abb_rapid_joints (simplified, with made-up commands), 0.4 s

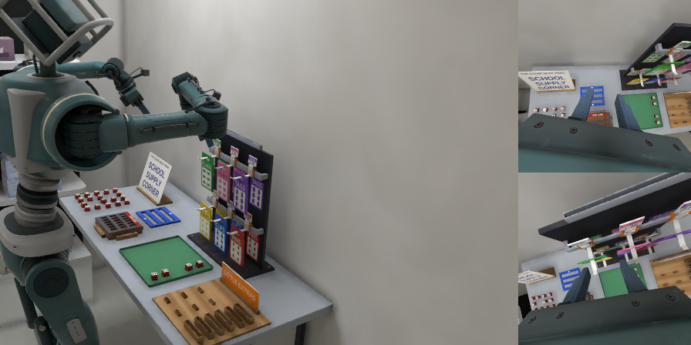R joints 92 9 -83 89 68 -91 83, 517 36 398, 42 2 -91, -7 -100 -6, 53. L joints 91 86 -80 127 -99 67 -152, 443 325 416, 56 -16 -82, -27 -96 0, 40. Torso joints 487. Base. Camera -289 -1354 866, 56 76 -34, 82 -57 7
T_ROB_R: MoveAbsJ [92.4,9.2,-83.3,89.0,68.2,-91.1,83.0], v10, fine, tool0;
T_ROB_R: g_MoveTo 53.3;
T_ROB_L: MoveAbsJ [91.2,86.0,-80.2,126.6,-98.9,66.9,-152.3], v10, fine, tool0;
T_ROB_L: g_MoveTo 39.6;
Set_torso [486.5];
Set_base [0.0,0.0,0.0];

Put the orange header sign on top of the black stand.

T_ROB_R: MoveAbsJ [85.2,23.9,-78.7,103.3,72.9,-91.9,96.2], v300, fine, tool0;
T_ROB_R: g_MoveTo 22.3;
T_ROB_L: MoveAbsJ [91.2,86.1,-80.3,126.7,-99.0,66.9,-152.2], v10, fine, tool0;
Set_base [0.1,0.0,0.0];
